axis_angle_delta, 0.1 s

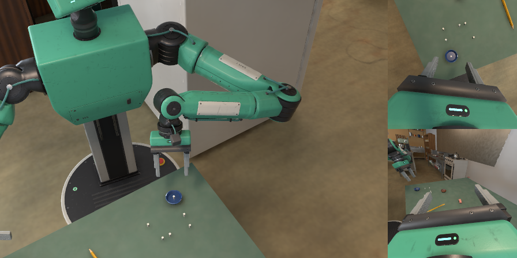R 610 -345 251, 36 93 -7, 90 -33 28, 110. L 449 110 115, 39 -14 -91, -34 -94 0, 70. Camera 1139 -91 1113, -62 24 -75, 37 93 -1

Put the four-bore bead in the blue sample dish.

right position: 0.0 0.0 0.0; rotation: -0.93 -0.23 -0.28 0.1
left position: -0.3 0.1 0.7; rotation: -0.09 0.99 -0.07 0.2
